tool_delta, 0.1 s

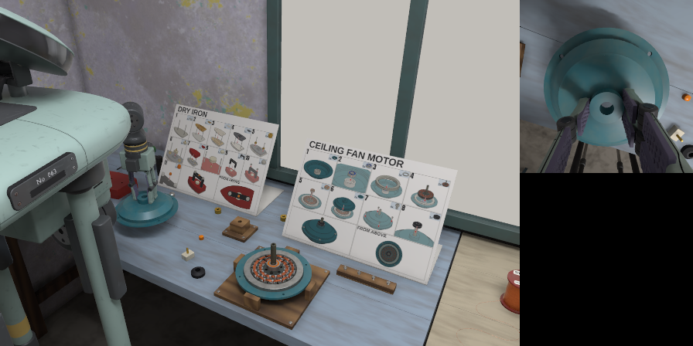R -355 668 1129, 0 100 0, 98 0 -18, 40. Base. Camera 1569, -1 47 88, 100 2 0

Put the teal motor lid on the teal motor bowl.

R481544481500500505461 B500500500
